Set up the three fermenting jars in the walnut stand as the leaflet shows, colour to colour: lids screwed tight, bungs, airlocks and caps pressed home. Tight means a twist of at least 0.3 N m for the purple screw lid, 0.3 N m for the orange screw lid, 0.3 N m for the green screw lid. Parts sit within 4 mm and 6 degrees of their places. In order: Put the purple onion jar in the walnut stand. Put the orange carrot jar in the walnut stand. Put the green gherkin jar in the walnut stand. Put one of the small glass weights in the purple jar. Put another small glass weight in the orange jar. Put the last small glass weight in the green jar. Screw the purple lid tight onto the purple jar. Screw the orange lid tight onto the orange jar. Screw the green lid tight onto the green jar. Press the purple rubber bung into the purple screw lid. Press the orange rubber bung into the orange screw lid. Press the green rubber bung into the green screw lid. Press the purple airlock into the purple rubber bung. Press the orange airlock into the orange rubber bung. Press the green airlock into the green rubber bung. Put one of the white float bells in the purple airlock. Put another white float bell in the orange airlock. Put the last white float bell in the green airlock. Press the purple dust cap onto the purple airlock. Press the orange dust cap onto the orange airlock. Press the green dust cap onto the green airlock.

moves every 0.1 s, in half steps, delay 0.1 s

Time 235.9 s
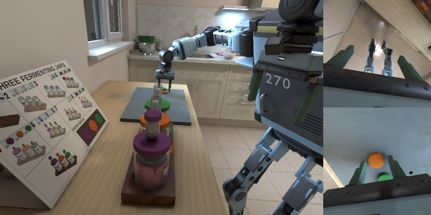C524 R510594517500600500400500504053e579510534 L566542345500600500464500593110e597487273

R500502500
hold
R500500500500500500460
R500500500500500500460
R500500500500500500460
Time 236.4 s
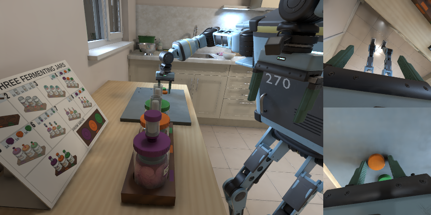C524 R510595517500600500400500504046e579510534 L566542345500600500464500593110e597487273

R500500500500500500460
hold
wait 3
R499480494
R498458484
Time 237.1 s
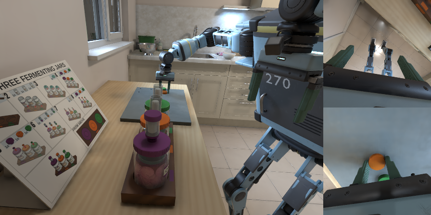C524 R511595517500600500400500504040e579509534 L566542345500600500464500593110e597487273

R499442462
R496434439
R493434425
R492438416
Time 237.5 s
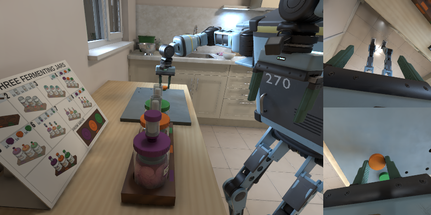C524 R509581506499600500400499505040e578509534 L567542345500600500464500593110e597487273

R493440410
R493442410
R491446408
R492450406
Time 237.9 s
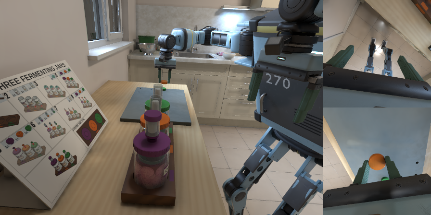C524 R508568487500600500400500505040e568510531 L566542345500600500464500593110e597487273

R492454404
R492454404
R492456402
R492460400e424494448
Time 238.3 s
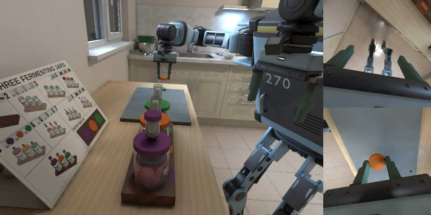C524 R506558465500600500400500505040e552512522 L566542345500600500464500593110e597487273

R490464400
R490464400
R491468398
R491470398
